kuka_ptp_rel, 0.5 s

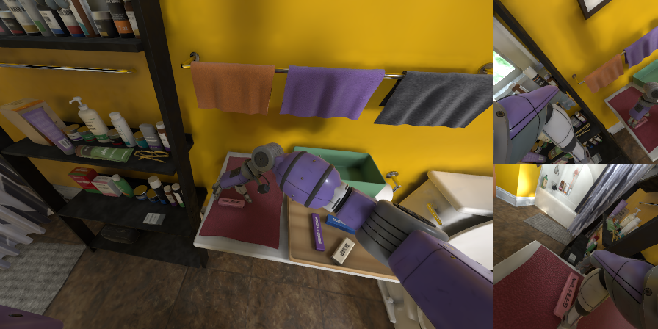R joints 84 11 -70 76 75 -62 -36, 490 113 46, 0 0 -100, 0 100 0, 96, tips 15 -13 123, 24 106 124, 6 106 126, -10 40 66. L joints 34 118 38 105 114 -87 30, 390 322 538, 0 0 -100, -100 0 0, 96, tips 15 12 123, 21 -106 124, 4 -106 125, -13 -107 122. Torso joints 410. Base. Head 9 45. Camera 174 13 533, 70 11 -70, 16 -99 0

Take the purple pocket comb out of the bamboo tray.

R: PTP_REL {A1 1.26, A2 4.47, A3 -0.07, A4 6.08, A5 1.64, A6 -1.28, A7 2.08}
L: PTP_REL {A1 0.01, A2 -0.01, A3 0.00, A4 -0.06, A5 0.00, A6 -0.02, A7 -0.05}
